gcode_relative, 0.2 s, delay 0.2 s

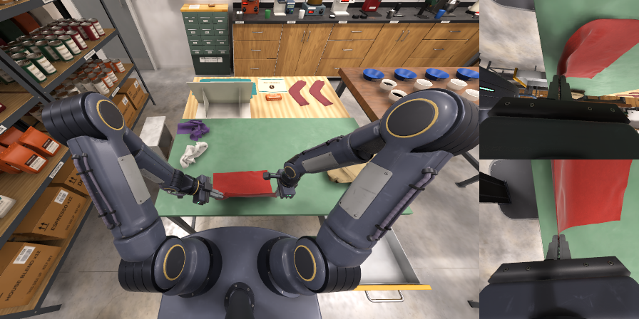R 333 -174 914, 0 9 -100, 100 5 0, 2. L 321 88 912, 3 -69 -72, 100 4 0, 2. Base. Head 0 55. Camera 45 0 1591, 57 0 -82, 0 -100 0

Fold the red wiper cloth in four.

T1 G91 G1 X15.2 Y2.8 Z1.5 A0.0 B1.1 C0.9 S0.0
T2 G91 G1 X12.3 Y2.5 Z1.2 A0.2 B0.7 C0.3 S2.4
